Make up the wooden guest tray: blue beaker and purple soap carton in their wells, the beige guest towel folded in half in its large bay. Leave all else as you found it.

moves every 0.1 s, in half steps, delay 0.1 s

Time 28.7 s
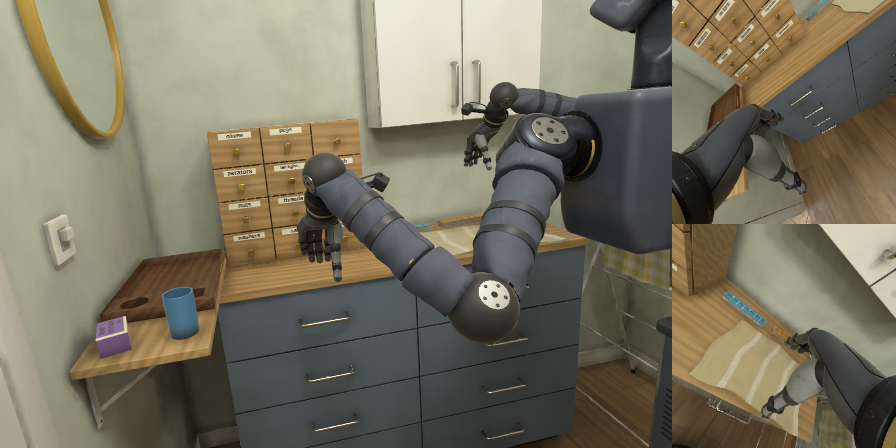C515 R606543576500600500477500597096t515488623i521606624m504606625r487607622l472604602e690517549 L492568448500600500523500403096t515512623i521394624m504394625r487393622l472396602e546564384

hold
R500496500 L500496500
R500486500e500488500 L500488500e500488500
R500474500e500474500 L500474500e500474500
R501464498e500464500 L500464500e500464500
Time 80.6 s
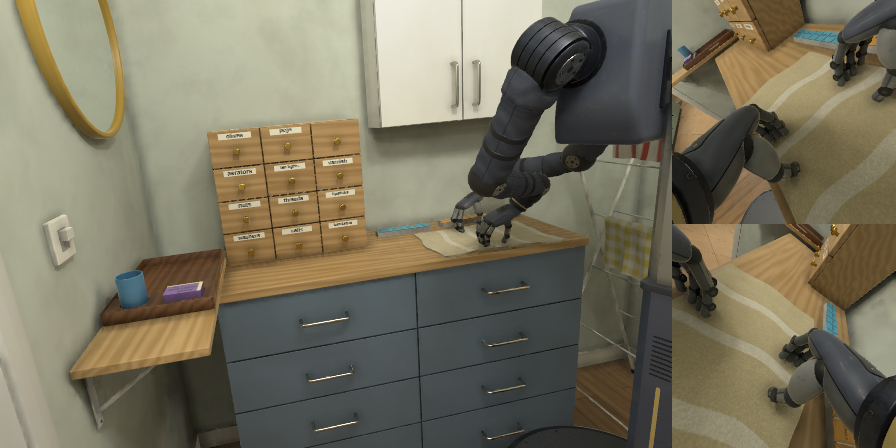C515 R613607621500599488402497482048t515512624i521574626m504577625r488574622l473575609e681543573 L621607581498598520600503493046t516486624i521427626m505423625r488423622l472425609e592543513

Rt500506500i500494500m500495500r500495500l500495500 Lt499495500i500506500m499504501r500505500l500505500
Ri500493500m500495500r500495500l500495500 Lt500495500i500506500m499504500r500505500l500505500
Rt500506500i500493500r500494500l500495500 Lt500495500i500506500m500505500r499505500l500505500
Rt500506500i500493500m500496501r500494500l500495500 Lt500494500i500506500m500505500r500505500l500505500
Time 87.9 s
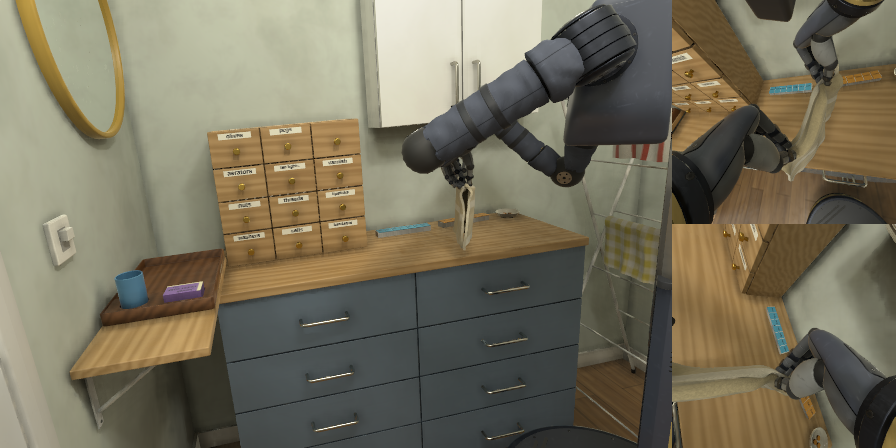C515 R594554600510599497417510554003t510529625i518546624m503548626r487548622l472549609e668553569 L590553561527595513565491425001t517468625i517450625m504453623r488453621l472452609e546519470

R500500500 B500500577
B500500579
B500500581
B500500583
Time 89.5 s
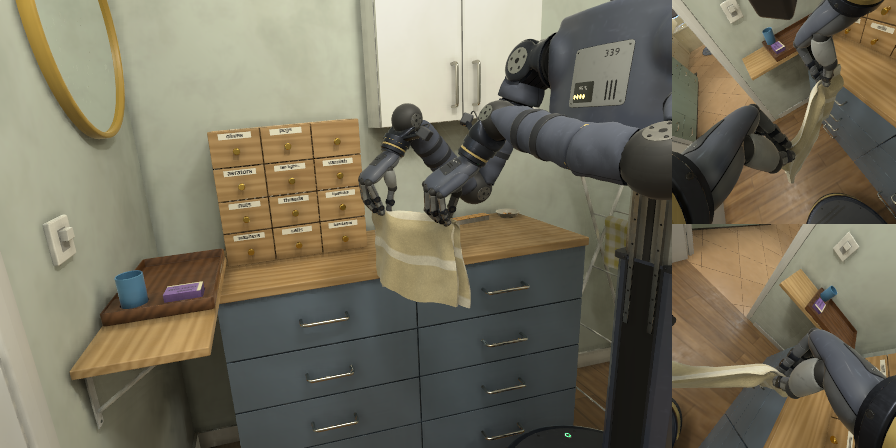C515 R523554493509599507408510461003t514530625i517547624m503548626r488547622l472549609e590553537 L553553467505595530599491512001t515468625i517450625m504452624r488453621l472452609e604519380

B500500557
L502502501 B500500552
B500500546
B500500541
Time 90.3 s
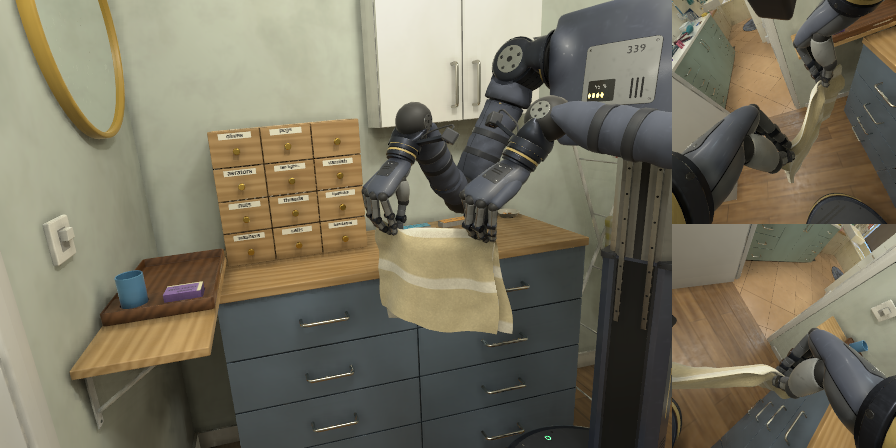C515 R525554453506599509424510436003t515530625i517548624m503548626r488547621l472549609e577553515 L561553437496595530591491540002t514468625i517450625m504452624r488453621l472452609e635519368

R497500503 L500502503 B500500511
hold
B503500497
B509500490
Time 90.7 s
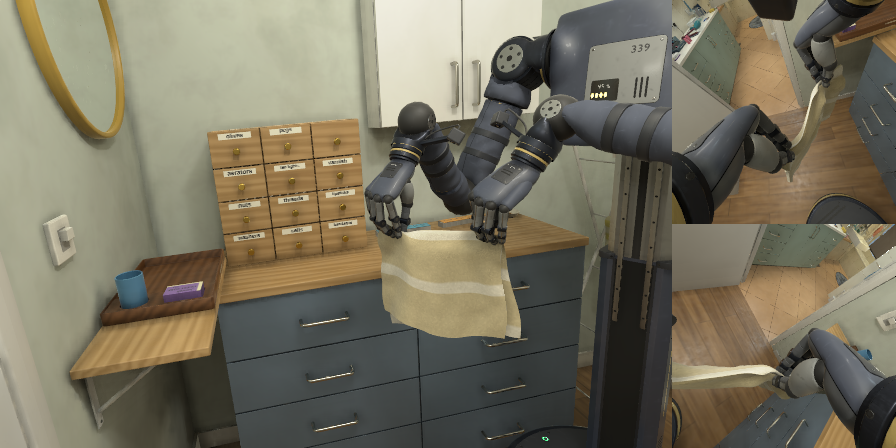C515 R526554448506599509426510434003t515530625i517548624m503548626r488547621l472549609e575553512 L563553433495595530590491543002t514468625i517450625m504452624r488453621l472452609e638519367

B517500483
B524500476
R491502498 B531499469
L496504499 B537499462
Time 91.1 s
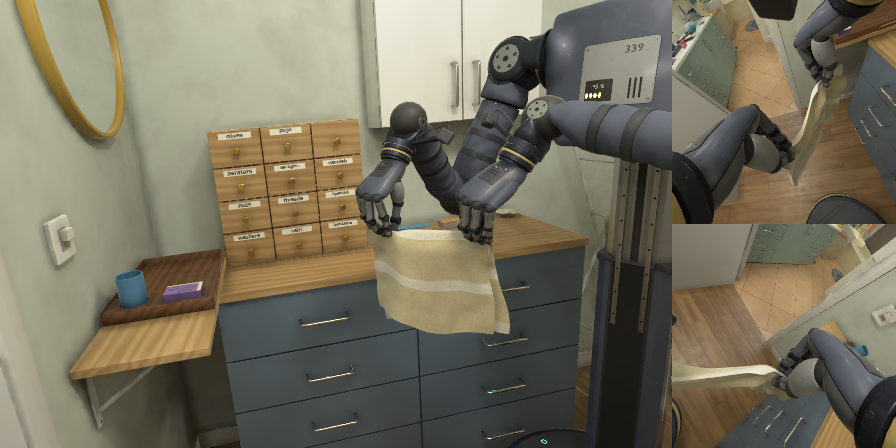C515 R520554451506599509423510437003t515530625i517548624m503548626r488547621l472549609e572553512 L556553434496595530592492539002t514468625i517450625m504452624r488453621l472452609e628519364

R496500502500502500500 B543498458
R496500502 B549498453
B554498448
B559497443
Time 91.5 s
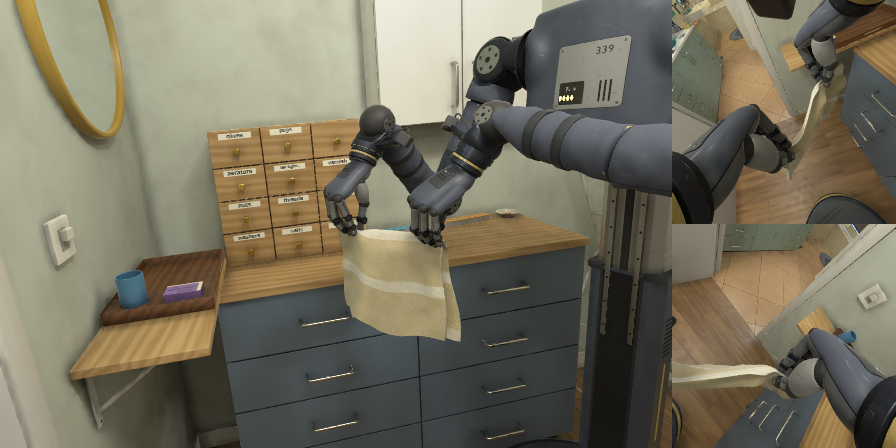C515 R503554458507599508415510448003t514530625i517547624m503548626r488547621l472549609e562553512 L536553437500595530596492527002t514468625i517450625m504452624r488453621l472452609e598519359

R494502501 B563496438
L499502502498500499500 B566496437
B568496436
B569496433
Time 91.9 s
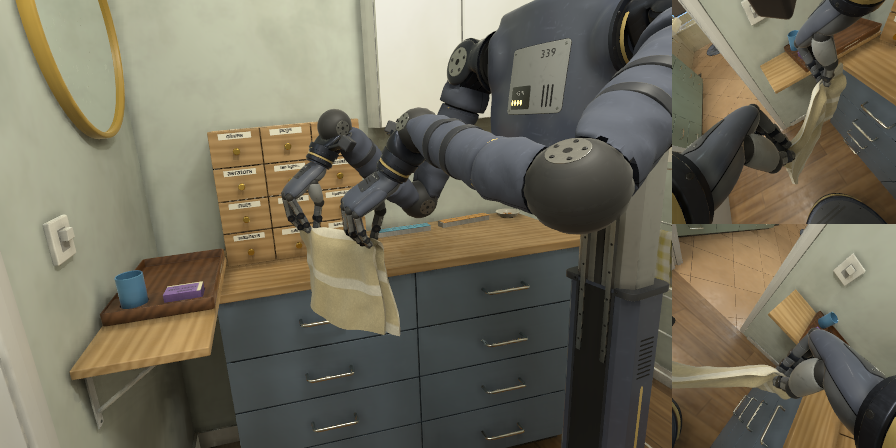C515 R478554472509599506407510465003t513530625i517547624m503548626r488547621l472549609e546553514 L507553445506595529599492508002t515468625i517450625m504452624r488453621l472452609e554519357

L502502501 B570495431
R500500503 B571495431
B571495433
B569495434
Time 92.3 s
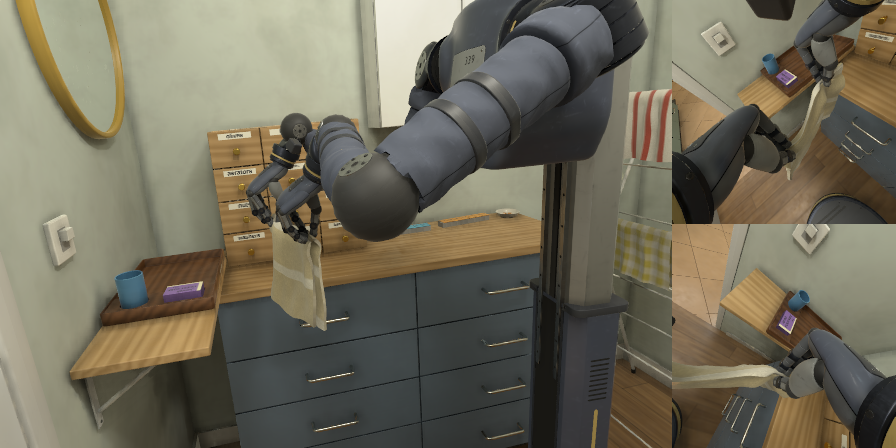C515 R455554494510599504402510486003t513530625i517547624m503548626r488547621l472549609e531553520 L477553461512596527599492487002t515468625i517450625m504452624r488453621l472452609e504519365

B567496436
B564496439
R502498501 B561496441
B557496445
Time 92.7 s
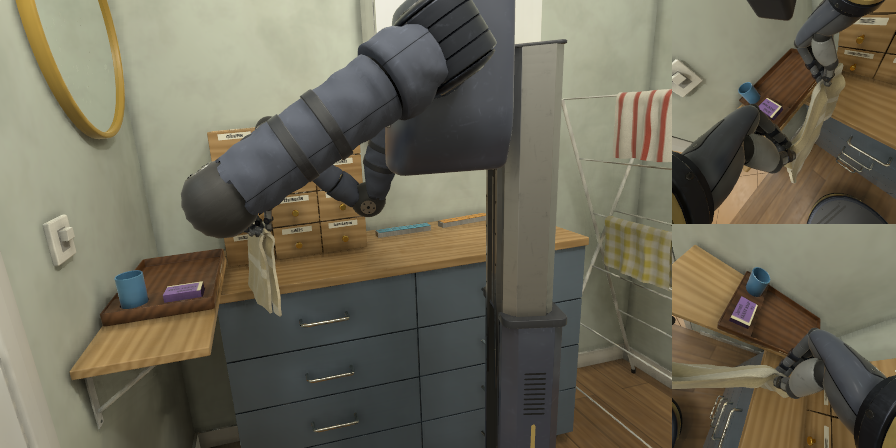C515 R437554518511599502401510506003t512530625i517547624m503548626r488547621l472549609e517553529 L452553482517596524594491467001t516468625i517450625m504452624r488453621l472452609e460519382

B552497451
B547498457
B541498462
B535498466
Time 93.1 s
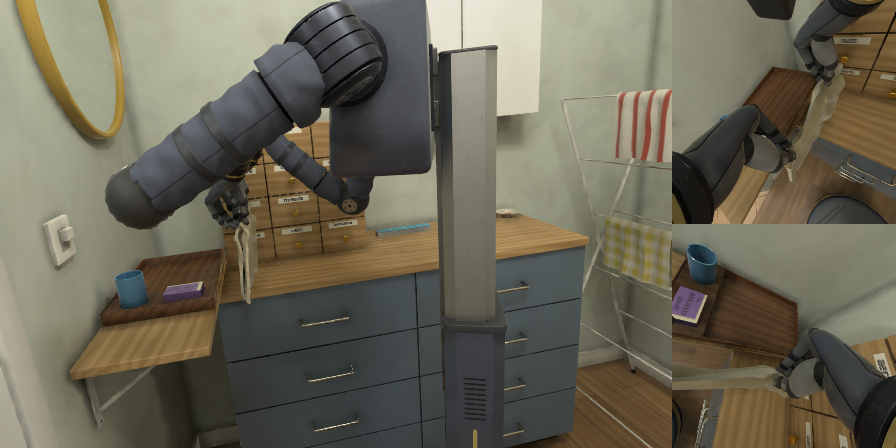C515 R426554540511599500403511521003t512530625i517547624m503548626r488547621l472549609e507553538 L435553502521596521588491453001t516468625i517450625m504453623r488453621l472452609e427519402

B529499473
R501498498 B522499481
B514499486
L502500494 B507499492
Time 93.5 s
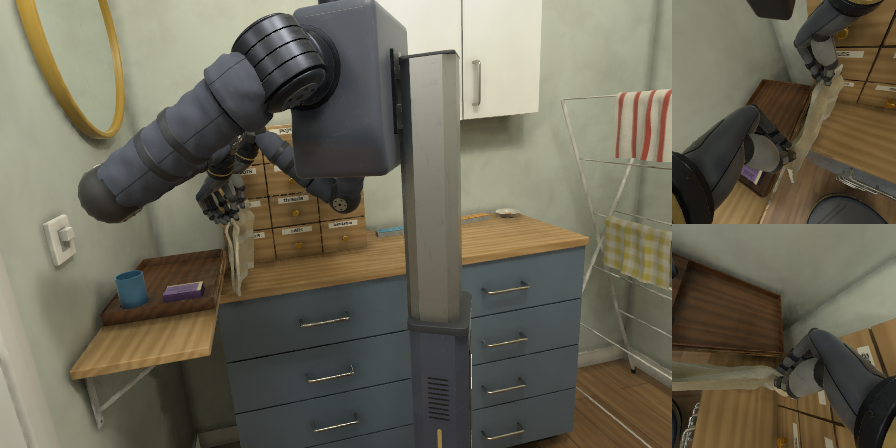C515 R422554553511599499405511530003t511530625i518547624m503548626r488547621l472549609e502553543 L428553514523596519583491445001t516468625i517450625m504453623r488453621l472452609e411519415

hold
hold
R501498498500498500500
hold
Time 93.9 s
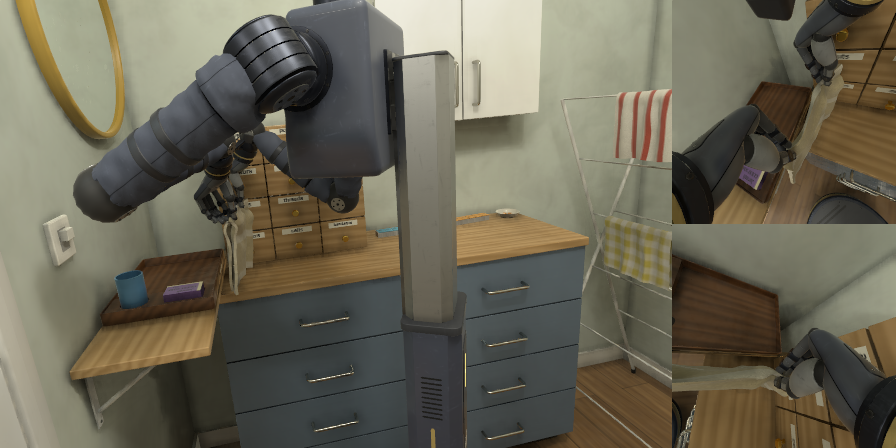C515 R421554554511599499405510531003t511530625i518547624m503548626r488547621l472549609e501553544 L427553515522596519583492445001t516468625i517450625m504453623r488453621l472452609e409518416

hold
hold
hold
R501498498 L501498498500500500500 B500500500
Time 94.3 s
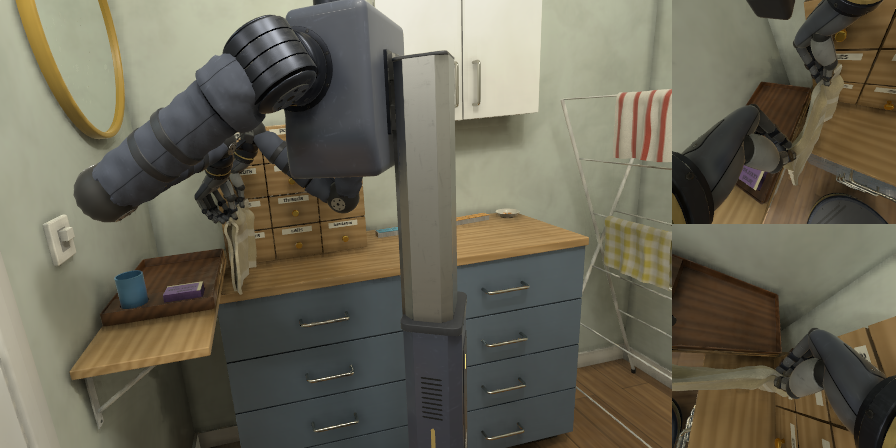C515 R421554554511599499405511530003t511530625i518547624m503548626r488547621l472549609e501553544 L427553515523596519583491444001t516468625i517450625m504453623r488453621l472452609e409519417

hold
hold
R476498501500502503500 L482502501496496505500
R453496501501506506500 L464500500494494508500
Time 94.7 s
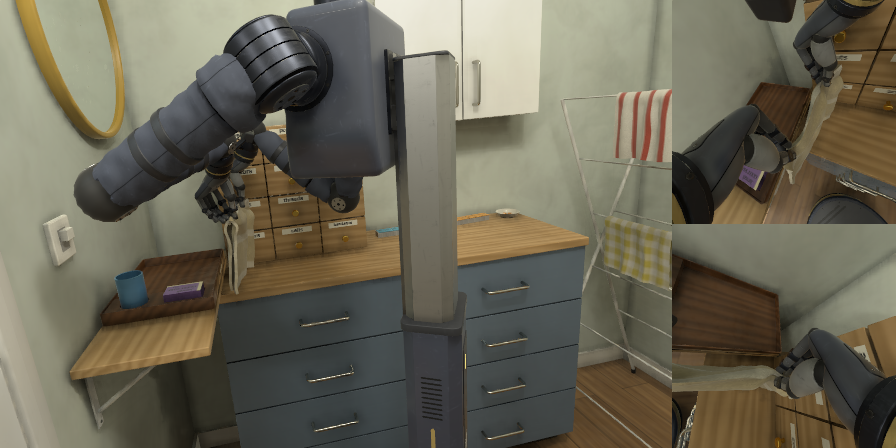C515 R422554554511599499405510530003t511530625i518547624m503548626r488547621l472549609e501553544 L427553515523596519583492444001t516468625i517450625m504453623r488453621l472452609e408518417

R439498500499508507500 L449500500491492511500
R430502501500508510500 L439504500489492514500
R429506502499508514500e468492495 L436508500489494517500
R432510502497508516500e481490511 L436514500489496520500
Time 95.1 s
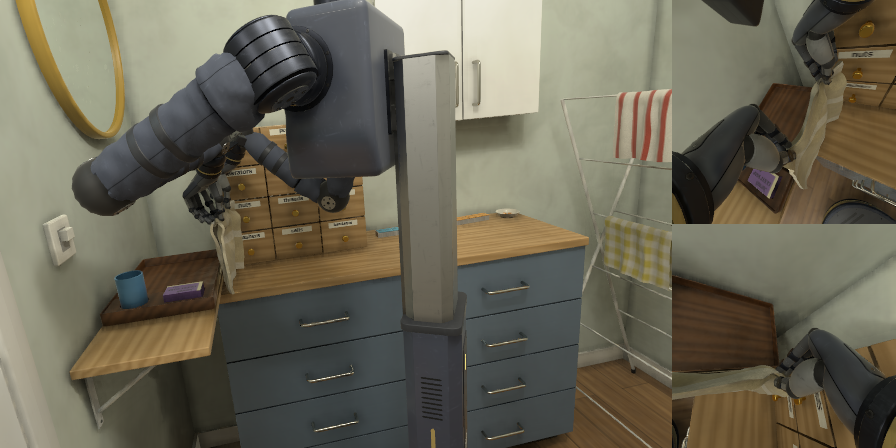C515 R409554554506600498406506535003t511530625i518547624m503548626r488547621l472549609e493551542 L416553515514598514586495449001t516468625i517450625m504453623r488453621l472452609e407516418

R435514501496508517500e485492506 L435516501491498521500
R436518503498506519500e491492505 L438520501491498521500
R438526501497506520500e497494507 L439528500491500521500
R442532499497508520500e497500497 L440532498492500522500
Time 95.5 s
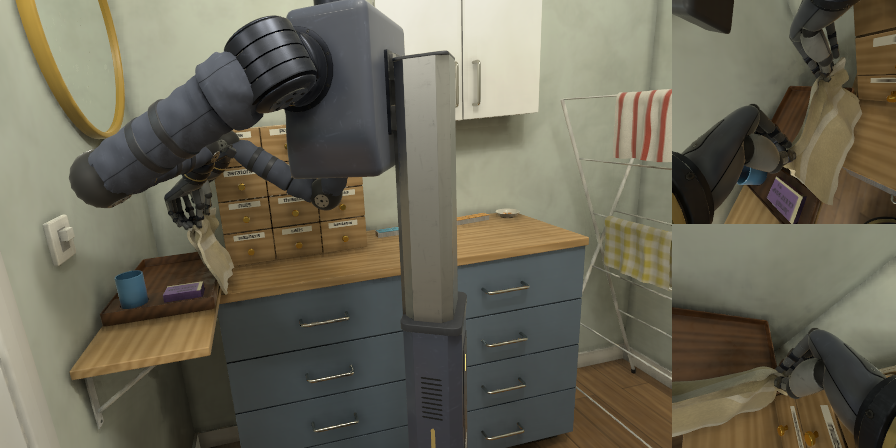C515 R394557554494600496408496540003t511530625i517547624m503548626r488547622l472549609e489549543 L402557515499600507587504451001t516468625i517450625m504453623r488453621l472452609e406513420

R447536499495508519500e499504492 L445538495492500522500
R451540497495506519500e503500500 L451542494492498519500
R458544495497506520500e505502497 L457546493492498519500
R463548496496506517500e507504498 L462550493494500521500
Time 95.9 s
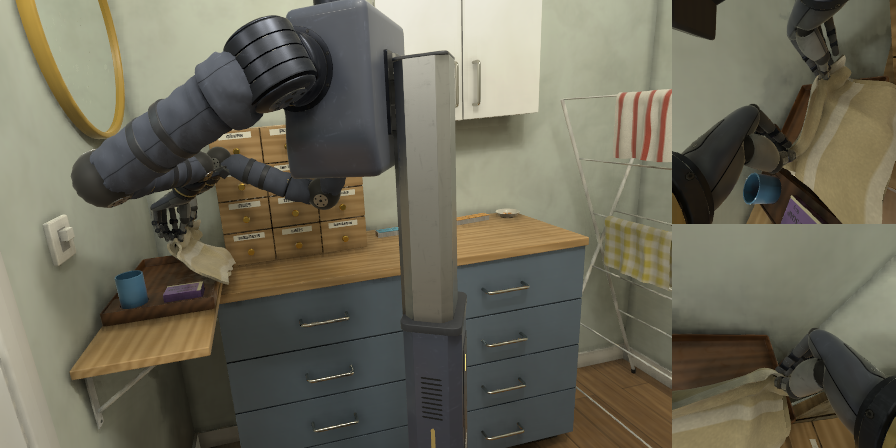C515 R381565553480598493412485545003t511530625i517547624m503548626r488547622l472549609e488549543 L389565514484599501586515451001t516468625i517450625m504453623r488453621l472452609e407513421

R464550494496506517500e504502501 L463552491494500521500
R465548495495506519500e501504493 L463552491493498518500
R468548495496504517500e498502490 L466550491493498518500
R468546495497502516500e494498498 L468546492496500517500
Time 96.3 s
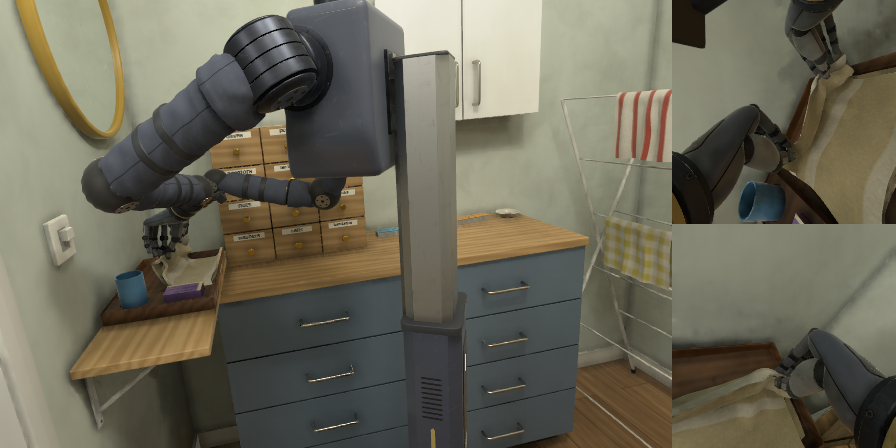C515 R372575552467594491416475549003t511530625i517547624m503549626r488547622l472549609e488549542 L380575513470595496583524450001t516467625i517450625m504453623r488453621l472452609e409517423

R470542496497502516500e490496502 L471544492496500515500
R474540497496502515500e489496501 L473542492496500515500
R474536497497502513500e486496492 L475538493497500513500
R473532496498500512500e481498482 L472534493498500512500
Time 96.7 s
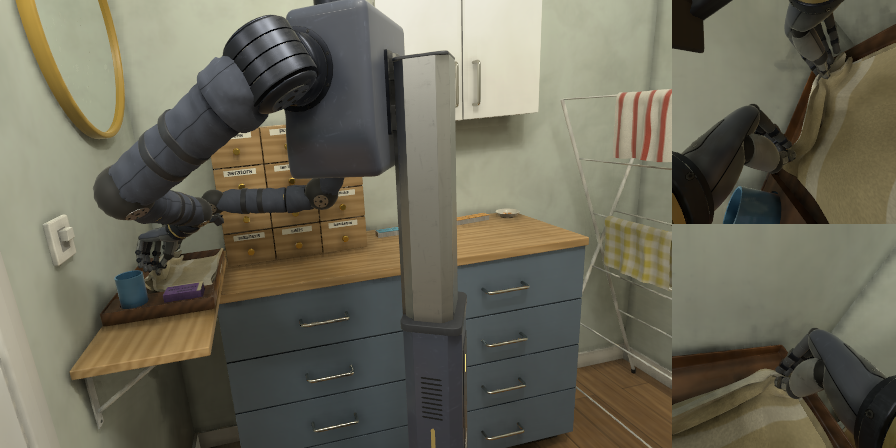C515 R365585550457590489420468550003t511530625i517547624m503549626r488547622l472549609e486548542 L373584511459591493580532449001t516467625i517450625m504452624r488453621l472452609e411520425

R471526495500500510500e476496478 L471530492498500509500
R471520495498500509500e472492477 L469524491498500509500
R473514496498500506500e471490479 L471518492499500507500
R475512496499502504500e474490482 L475516493499500504500
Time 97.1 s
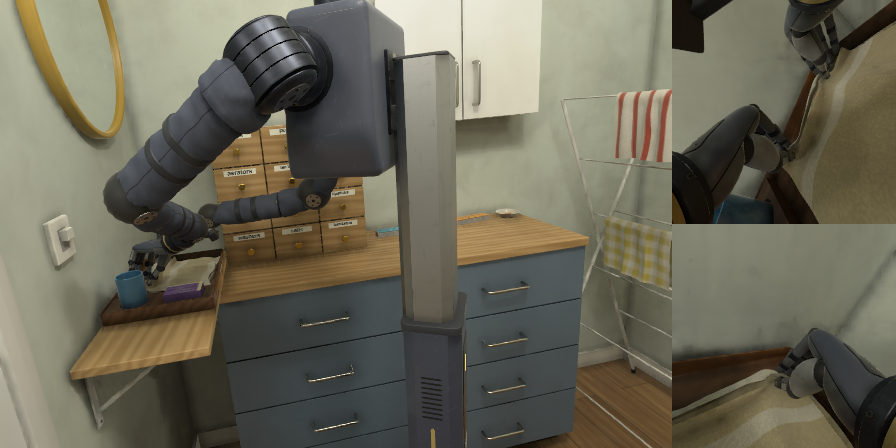C515 R358591549450586488422463551003t511530625i517547624m503549626r488548622l472549609e480547538 L366590510452588492577537449001t516467625i517450625m504452624r488453621l472452609e413523428

R484508497e483494489 L484510495
Re494498495 L493506497499500502500
R499506502499500502500
R499506502
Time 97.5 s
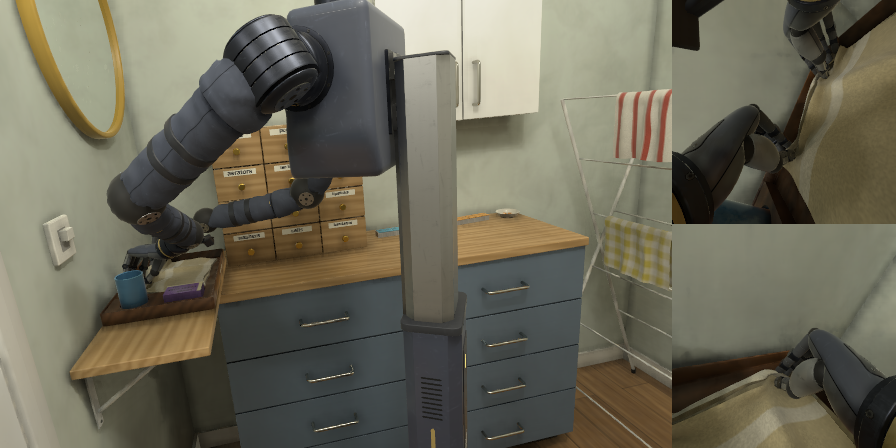C515 R355592548449585488423461551003t511530625i517547624m503548626r488547621l472549609e477546536 L363592509450586492576539449001t516467625i517450625m504452624r488453621l472452609e414523428

hold
R497502500
hold
hold
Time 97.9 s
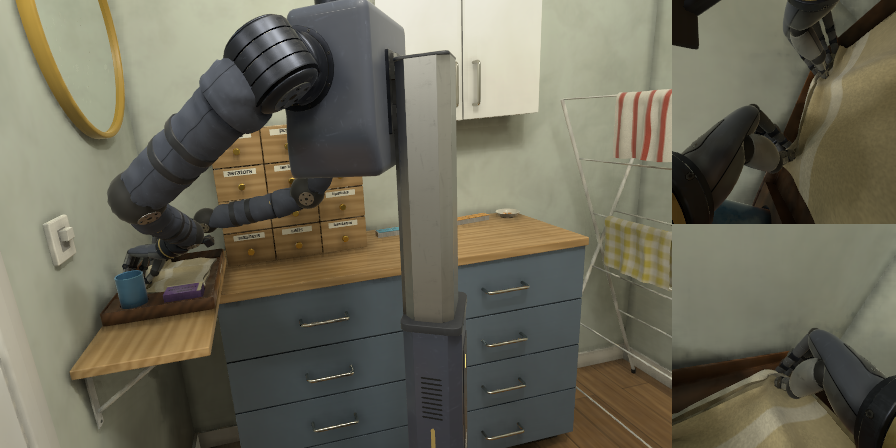C515 R355591548448585487424461551003t511530625i517547624m503548626r488547621l472549609e477546536 L363592509450586492576539449001t516467625i517450625m504452624r488453621l472452609e414523428

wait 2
Rt506519494i503495498m501499498r499505501l499505501 Lt501483494i503509497m500497500r499495501l499495501
Rt505504498i503509501m500513500r499517502l497515501 Lt499498498i503495500m500486501r498483502l498483501
Rt504491499i502525501m500522500r498527501l499526500 Lt499512500i503478501m500475502r499471502l499475501
Rt503487500i501525501m501526501r500521500l500521500 Lt497516500i502478500m500480501r500478501l501478499
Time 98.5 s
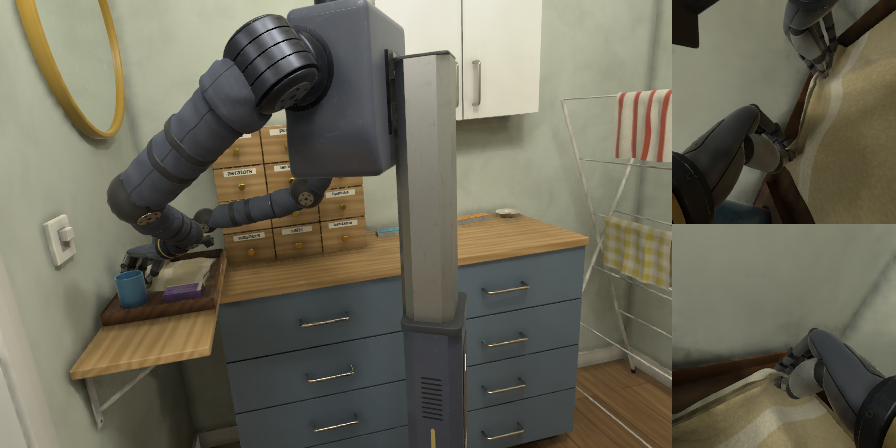C515 R355592548448585487423461551007t513531624i520551626m503555625r487557622l470558610e477546536 L363592509450586492576539449006t517466624i520447626m504444624r487443622l470442611e414523428

Rt502485500i500519499m501518499r501511499 Lt498518500i501479498m500485500r501490499l501489499
Rt501492500i500509499m501508499r501506499l502507499 Lt498514500i501490499r501496498l502493499
Rt500494500m500501499 Lt499512499i500497499
Ri500502500 Lt499510500i500500501
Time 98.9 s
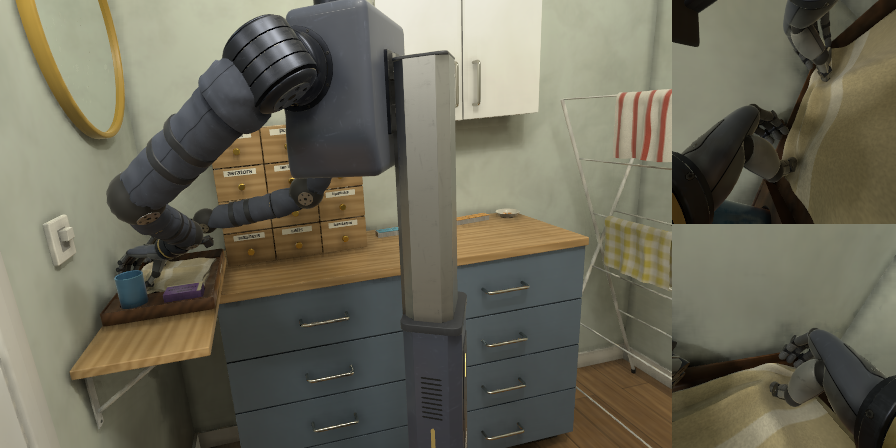C515 R354592548448584487424461551041t516519624i521574625m504576625r487574622l472576610e476546536 L362592509450586491576539449041t515480624i521424625m504425625r488426622l472424610e414523428

hold
R501500498 L503500500
R507486501501500498500 L507486501501500498500t501506501i500501500
R515468504501500496500t500501500r500495500l500495500 L514466501501500496500
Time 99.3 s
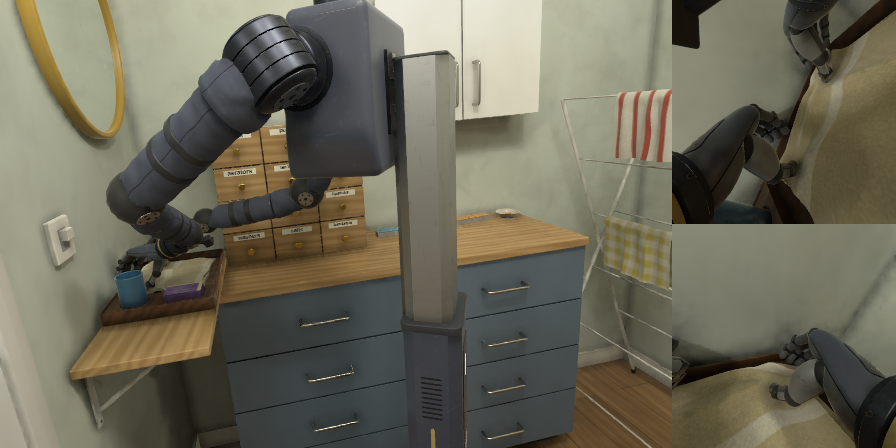C515 R355591548448585487423461551043t515517624i521576625m504576625r487576621l472578609e477546536 L363592509450586491577539449045t514485623i521424626m504425625r488425621l473422610e414523428

R522450505501500496500t500507500i500497500m500499500 L522450502501500496500t501502501
R527442504502500494500t501513499i500495500m500497500 L527440504501500496500t501495500
R534434502502500491500t500500501i500500501m500500501r500503500l500503500 L533432503502500491500t500493500e478470482
R541428500502500488500t500496500m500501500 L542428503503500487500e477466484
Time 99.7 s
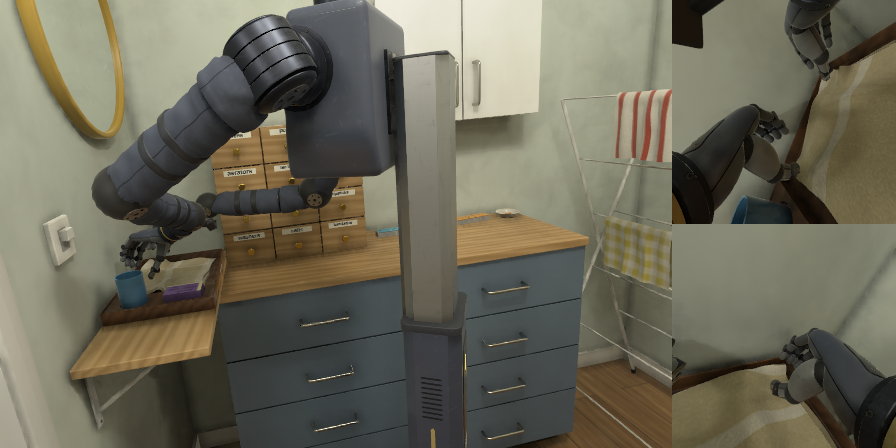C515 R360580549452587488422464551033t516525624i521572625m504574625r487571621l472574609e482547540 L368580510454588492578536449047t515486624i521425626m504425625r488425621l473422610e411520424

R547426499503500484500i500503500 L547426499503500484500t500497500e480468484
R552422498504498483500 L552424498501500483500e483470486
R555422498504498483500t500499500 L554422497502500481500e484472487
R555422498502500481500 L555420498505500481500e486472492
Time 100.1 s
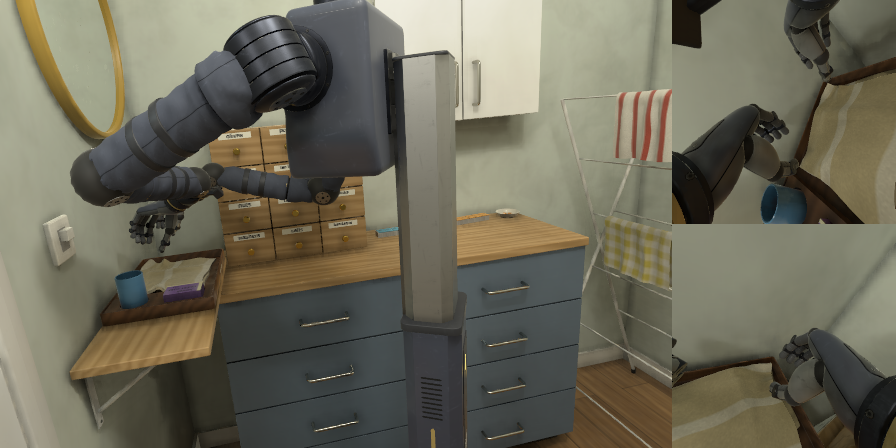C515 R371564549462592491418471550042t515519624i521575625m504576625r487575621l472577609e488547548 L379564510464593494582528450042t515482624i521425626m504425625r488424621l473422610e406513421

R554422497503500480500 L555422498504498483500e488472498
R551424497503500480500 L552426498502500481500
R544436499503500484500 L544438499503500484500
R531452499502500488500 L534454499502500488500
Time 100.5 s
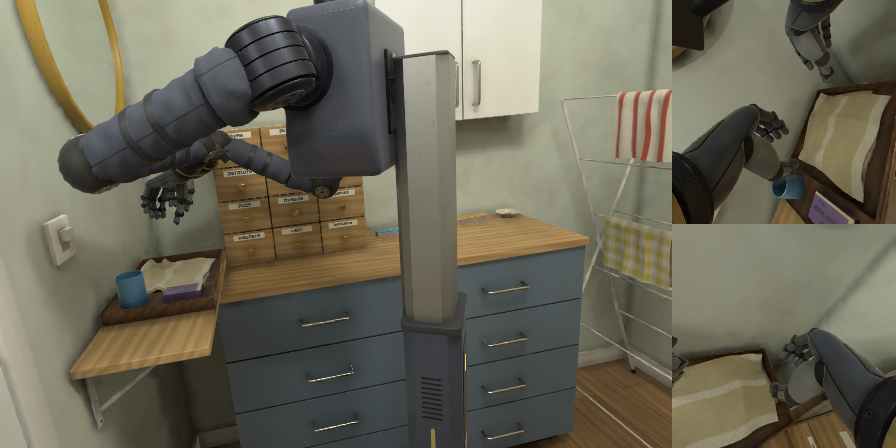C515 R384548548475597493415481550042t515518624i521575625m504576625r487575621l472577609e488543554 L391548509477597498585519450042t515482624i521425626m504425625r488424621l473422610e404507419

R517474501501500493500 L520474501
R504490501 L507490501500500497500
R500498500
hold
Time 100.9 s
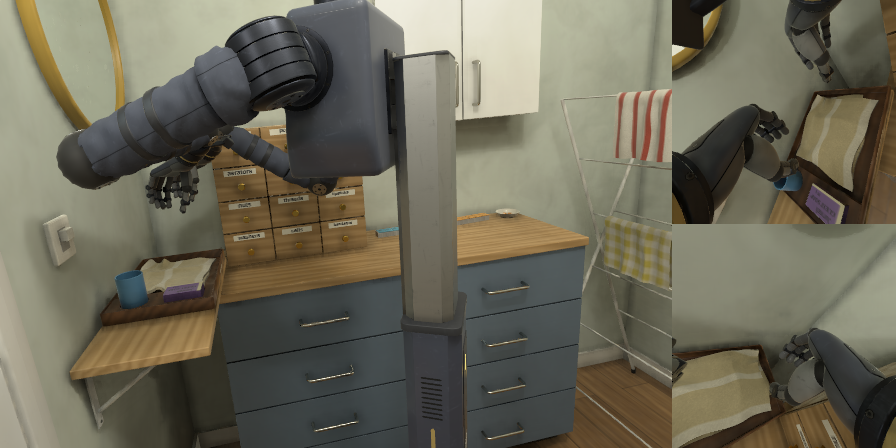C515 R387543548479598494415485550042t515518624i521575625m504576625r487575621l472577609e486541556 L395543509481598498586515451042t515482624i521425626m504425625r488424621l473422610e403505420

hold
L500500500
hold
hold
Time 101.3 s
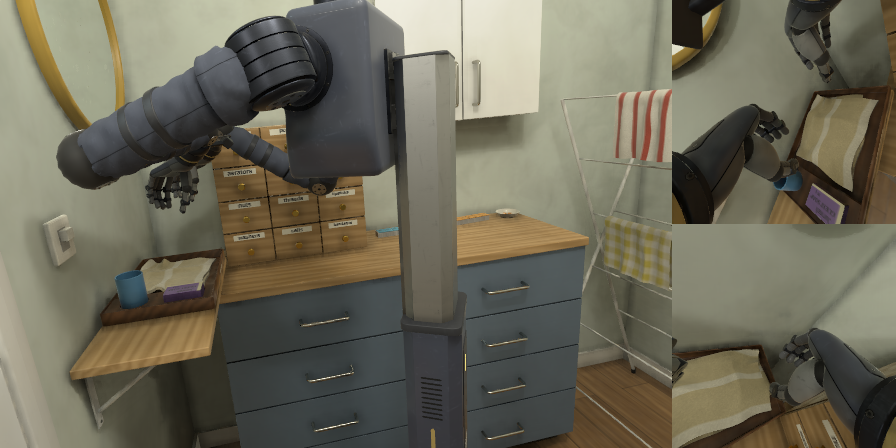C515 R387543548479598494415485550042t515518624i521575625m504576625r487575621l472577609e486541556 L395543509481598498586515451042t515482624i521425626m504425625r488424621l473422610e403505420

hold
hold
hold
